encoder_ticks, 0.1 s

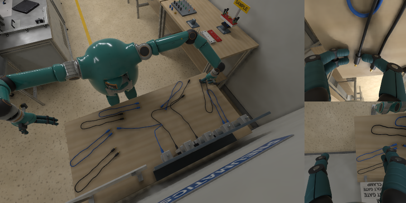R joints -12 99 57 108 110 -113 -64, 315 -465 255, 0 0 -100, 0 100 0, 126, tips 0 -75 146, 12 74 147, -12 74 147. L joints 67 106 -91 70 117 -66 51, 294 709 0, -15 3 -99, -23 -97 0, 26, tips 0 22 130, 12 -20 129, -12 -21 131. Torso joints 448. Base. Camera 750 -23 974, -42 20 -88, 40 92 2
1909,3179,2700,3281,3295,759,1320,126,0,-75,146,12,74,147,-12,74,147,2811,3253,1017,2843,3377,1292,2624,26,0,22,130,12,-20,129,-12,-21,131,448,0,0,2048

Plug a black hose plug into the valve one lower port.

1909,3179,2701,3281,3295,758,1321,126,0,-75,146,12,74,147,-12,74,147,2812,3255,1018,2844,3377,1288,2624,26,0,22,130,12,-21,131,-12,-21,131,448,0,0,2048
